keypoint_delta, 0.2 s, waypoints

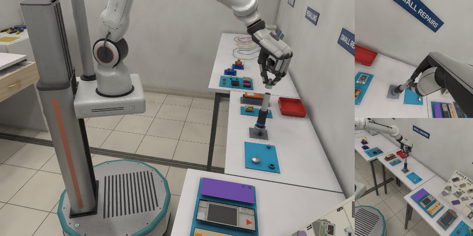R 366 374 910, 1 100 -1, 87 -1 -49, 0, tips 22 52 176, 23 82 177, 9 62 98, -14 58 87, -30 57 79. Camera 621, 1 52 85, 100 -3 0

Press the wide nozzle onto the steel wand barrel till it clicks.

R500503500495501503503501498t501506498i501495499m500500500r500500500l500500500
